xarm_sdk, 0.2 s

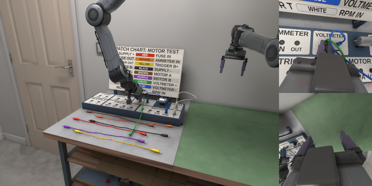R 369 -77 1121, 1 2 -100, 1 -100 -2, 94. L 167 394 935, 70 5 -71, 8 -100 0, 11. Base. Camera -732 -156 1353, 80 49 -34, 52 -85 1
right.set_servo_cartesian([369.5, -77.4, 1121.3, -178.8, -0.3, 0.8])
right.set_gripper_position(850)
left.set_servo_cartesian([166.7, 394.2, 934.8, -180.0, -44.9, 4.4])
left.set_gripper_position(104)
base.move(0.0, 0.0, 0.0)

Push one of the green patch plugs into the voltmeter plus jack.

right.set_servo_cartesian([369.3, -78.1, 1121.4, -178.8, -0.3, 0.8])
left.set_servo_cartesian([163.7, 391.4, 923.0, -179.9, -44.0, 4.4])
left.set_gripper_position(4)
base.move(0.0, 0.1, 0.0)
